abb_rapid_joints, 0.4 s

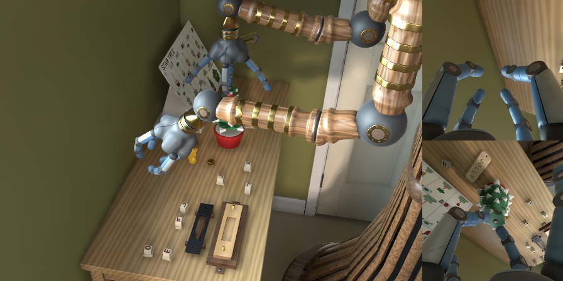R joints -18 11 0 93 0 -104 -86, 593 -75 236, 0 0 -100, -24 97 0, 27, tips 0 -23 178, 135 0 166, 0 23 179, -135 0 166. L joints -14 -5 17 93 0 -49 35, 675 289 171, 63 5 -77, -61 -59 -54, 55, tips 0 38 179, 38 0 179, 0 -37 179, -37 0 179. Torso joints 716. Base. Camera 68 1177 1034, 34 -72 -60, -91 -42 0
T_ROB_R: MoveAbsJ [-18.0,10.7,0.1,93.1,0.0,-103.5,-86.2], vmax, fine, tool0;
T_ROB_R: g_MoveTo 26.9;
T_ROB_R: Set_thumb [0.0,-23.4,178.1];
T_ROB_R: Set_index [134.5,0.0,166.1];
T_ROB_R: Set_middle [-0.2,23.1,178.6];
T_ROB_R: Set_ring [-135.1,-0.1,166.3];
T_ROB_L: MoveAbsJ [-13.8,-5.2,16.6,93.2,0.0,-48.6,34.8], vmax, fine, tool0;
T_ROB_L: g_MoveTo 55.3;
T_ROB_L: Set_thumb [0.0,37.8,178.8];
T_ROB_L: Set_index [37.7,0.0,178.8];
T_ROB_L: Set_middle [-0.4,-37.1,178.8];
T_ROB_L: Set_ring [-37.4,0.1,178.7];
Set_torso [716.3];
Set_base [0.0,0.0,0.0];

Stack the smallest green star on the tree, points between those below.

T_ROB_R: MoveAbsJ [-18.0,10.6,0.0,92.2,0.0,-102.5,-86.2], vmax, fine, tool0;
T_ROB_R: g_MoveTo 23.6;
T_ROB_R: Set_thumb [0.0,-22.3,177.8];
T_ROB_R: Set_index [134.6,0.0,166.1];
T_ROB_R: Set_middle [0.3,21.4,178.0];
T_ROB_R: Set_ring [-135.8,-0.1,165.7];
T_ROB_L: g_MoveTo 55.8;
T_ROB_L: Set_thumb [0.0,37.6,179.1];
T_ROB_L: Set_index [37.2,0.0,178.9];
T_ROB_L: Set_middle [-0.4,-37.4,178.9];
T_ROB_L: Set_ring [-37.7,0.0,178.8];
Set_base [0.1,0.0,0.0];
